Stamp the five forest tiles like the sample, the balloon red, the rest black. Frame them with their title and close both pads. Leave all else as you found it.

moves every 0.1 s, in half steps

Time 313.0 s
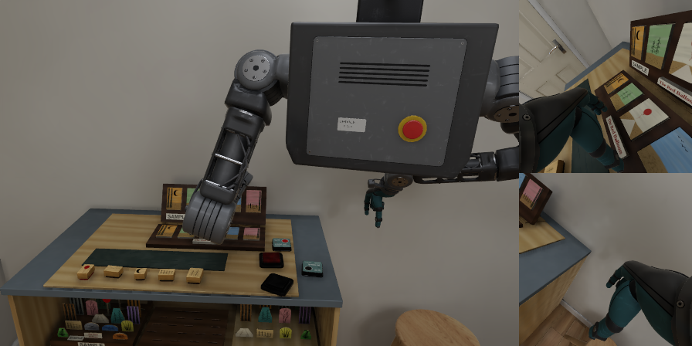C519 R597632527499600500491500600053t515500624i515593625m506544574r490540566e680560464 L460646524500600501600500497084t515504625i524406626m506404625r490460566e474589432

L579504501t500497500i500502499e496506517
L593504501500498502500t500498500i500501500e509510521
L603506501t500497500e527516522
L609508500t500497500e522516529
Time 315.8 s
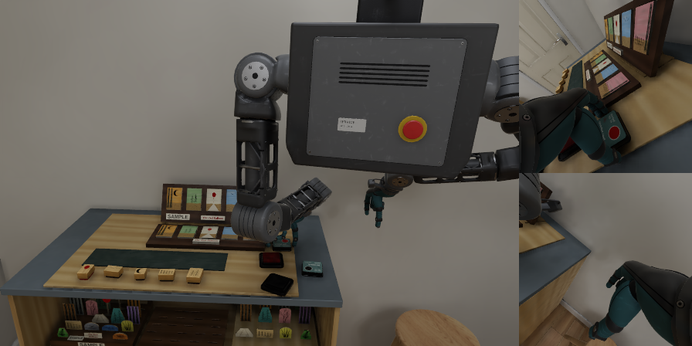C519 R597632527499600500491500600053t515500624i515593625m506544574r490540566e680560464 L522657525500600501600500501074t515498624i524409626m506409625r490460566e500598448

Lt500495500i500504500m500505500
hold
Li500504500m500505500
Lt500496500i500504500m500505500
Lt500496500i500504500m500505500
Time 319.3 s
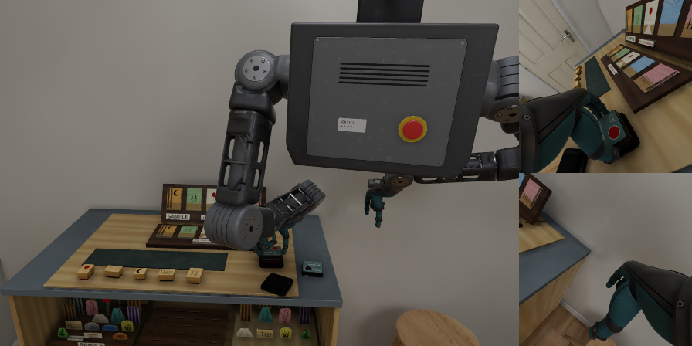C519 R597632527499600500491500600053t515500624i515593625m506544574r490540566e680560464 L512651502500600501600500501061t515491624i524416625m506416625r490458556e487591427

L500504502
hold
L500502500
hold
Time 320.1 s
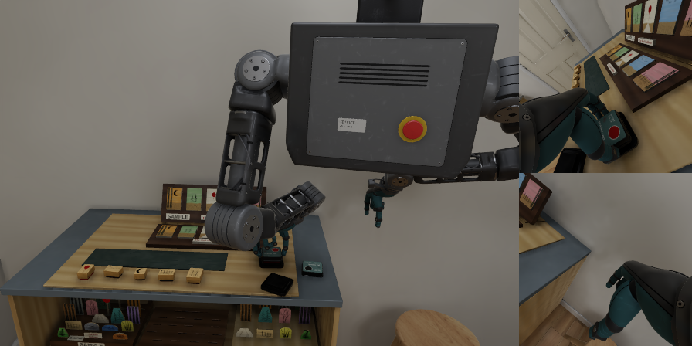C519 R597632527499600500491500600053t515500624i515593625m506544574r490540566e680560464 L512652502500600501600500501061t515491624i524416625m506416625r490458556e487591427

L500512500
L498514500
L500512500
L500508500
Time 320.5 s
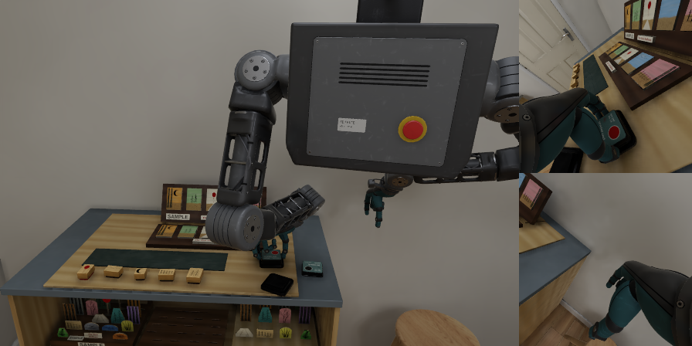C519 R597632527499600500491500600053t515500624i515593625m506544574r490540566e680560464 L512655502500600501600500502061t515491624i524416625m506416625r490458556e488591427

hold
hold
hold
Lt501491500i499505500m500505500
Lt500501500i500501500m500501500
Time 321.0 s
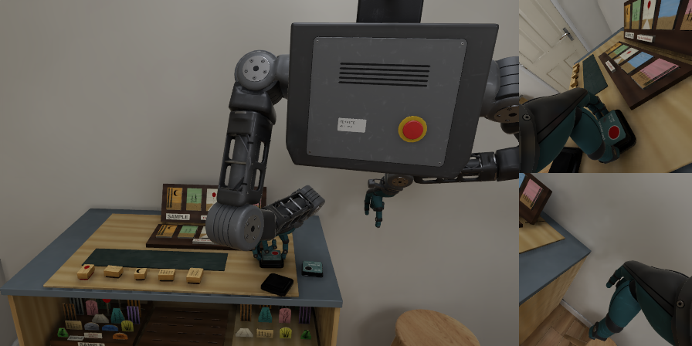C519 R597632527499600500491500600053t515500624i515593625m506544574r490540566e680560464 L512655502500600501600500502061t515492624i523416625m506416626r490458556e488591427

Lt500502500i500498500m500498500
Lt500504500i500496500m500496500
Lt500505500i500493500m500493500r500501502
Lr500501505
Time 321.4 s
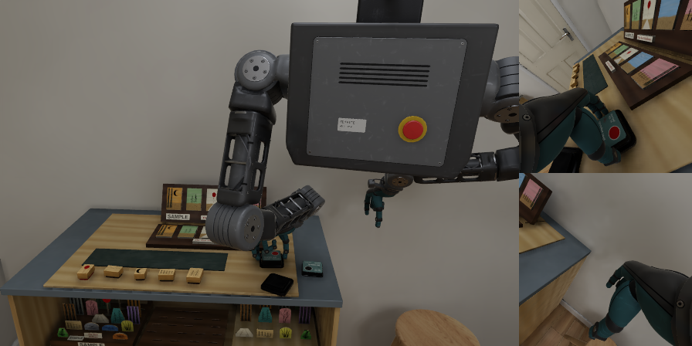C519 R597632527499600500491500600053t515500624i515593625m506544574r490540566e680560464 L512655502500600501600500502072t515497624i524410625m506410626r490458557e488591427

Lt500502500r500501505
Lm500499500r500501506
L500494500r500501505
L500484500
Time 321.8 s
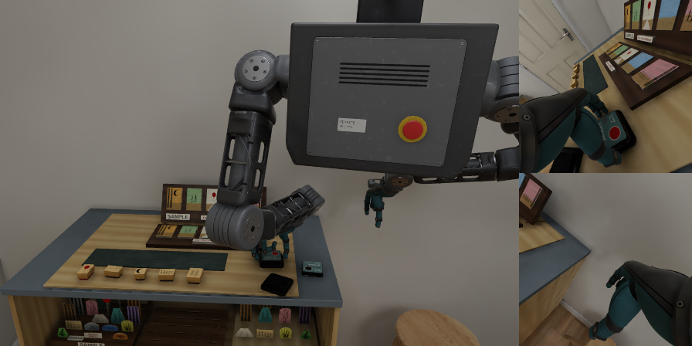C519 R597632527499600500491500600053t515500624i515593625m506544574r490540566e680560464 L512654502500600501600500502075t515498624i524408625m506408626r490460564e488591427

L508470497r500500502
L523460491500502500500
L548466483500506498500r500500501
L575484473500512498500e522502501
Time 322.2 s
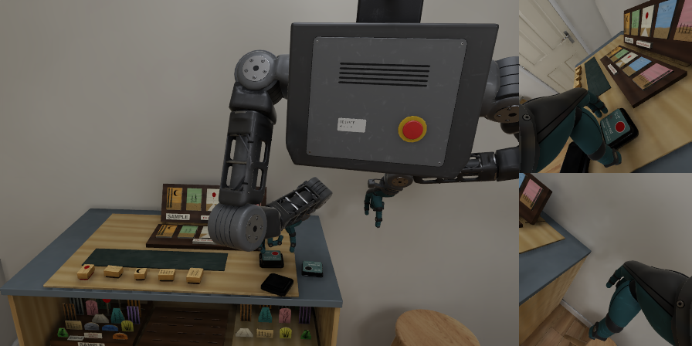C519 R597632527499600500491500600053t515500624i515593625m506544574r490540566e680560464 L519647500501600501600499499075t515498624i524408625m506408626r490460566e489591426

L592498467500514500500e531504504
L596506466500514500500e539504504
L587508469500512500500e541504502
L571508476500510500500e531506508
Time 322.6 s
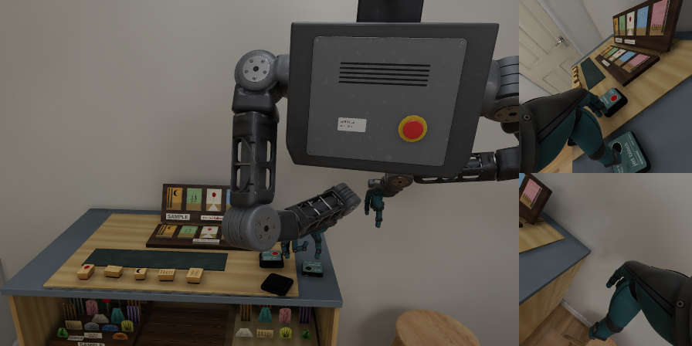C519 R597632527499600500491500600053t515500624i515593625m506544574r490540566e680560464 L537648493500600501599500489075t515498624i524408625m506408626r490460566e496592426

L554506480e518506514
L534504487500504498500
L517502493
L506502497
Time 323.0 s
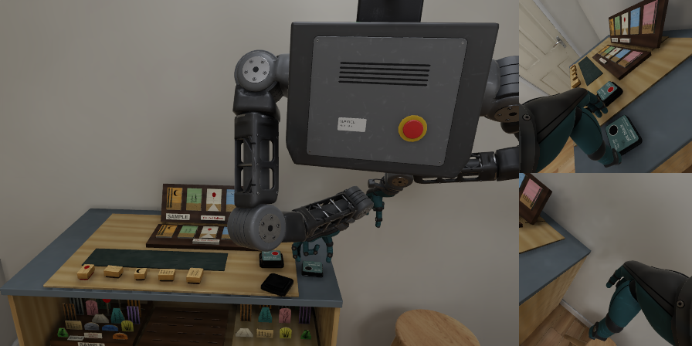C519 R597632527499600500491500600053t515500624i515593625m506544574r490540566e680560464 L544649490501600501599499487075t515498624i524408625m506408626r490460566e499592428

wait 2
L500500500
L501506504
L501516510498500502500e500508516
L500526516e500512526
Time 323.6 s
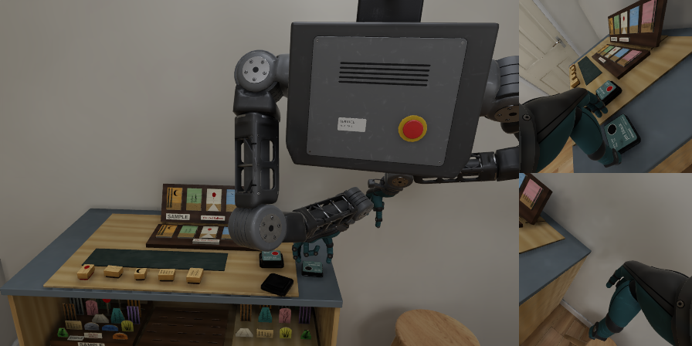C519 R597632526499600500491500600053t515500624i515593625m506544574r490540566e680560464 L544651491501600501599499487075t515498624i524408625m506408626r490460566e500593429

L500536516e501510522
L499538510e504504514
L500532502
L500520500
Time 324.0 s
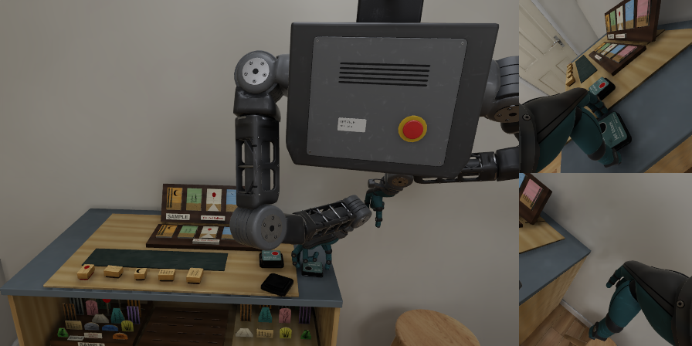C519 R597632527499600500491500600053t515500624i515593625m506544574r490540566e680560464 L544658493500600500599500487075t515498624i524408625m506408626r490460566e500594433

hold
hold
Lt500495500i500505500m500505500
hold
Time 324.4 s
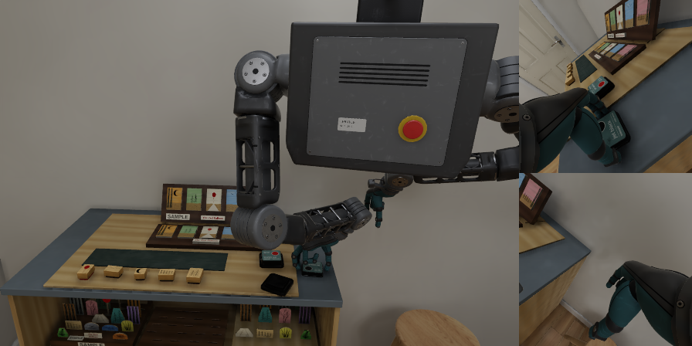C519 R597632527499600500491500600053t515500624i515593625m506544574r490540566e680560464 L544659493500600500599500487070t515496624i524411625m506411625r490460566e501594433

Lt500495500i500505500m500505500
Lt500495500i500505500m500505500
L500500500t500495500i500505500m500505500
Lt500501500i500501500m501500500
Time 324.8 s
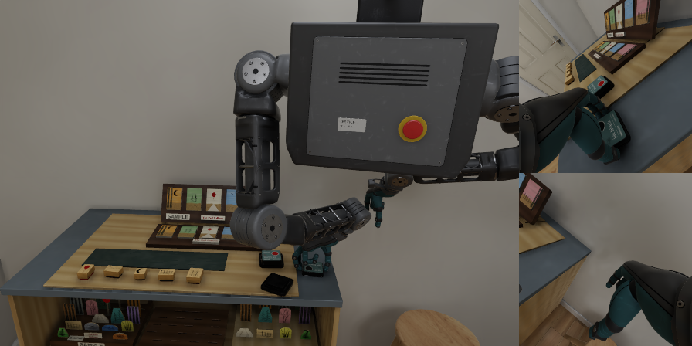C519 R597632527499600500491500600053t515500624i515593625m506544574r490540566e680560464 L544659493500600500599500487064t515494624i524415625m506415625r490460566e500594433

Lt500493500i500502500m500502500r500500499
Lt501486499i500505500m500505499r500500497
Lt501480499i499508500m500508499
Lt501482499r500500497
L500498500t501482498i499510499m500510498r500500497
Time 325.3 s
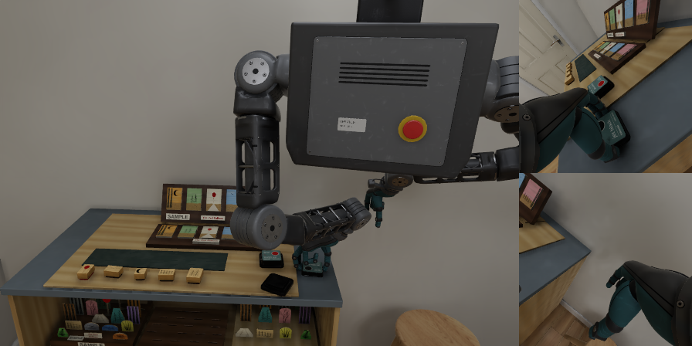C519 R597632527499600500491500600053t515500624i515593625m506544574r490540566e680560464 L544659493500600500599500487061t515491624i523415625m506415625r490460563e500594433

L500488500
L498476500r500500497
L493458495500502500500
L482444486500504500500r500499497
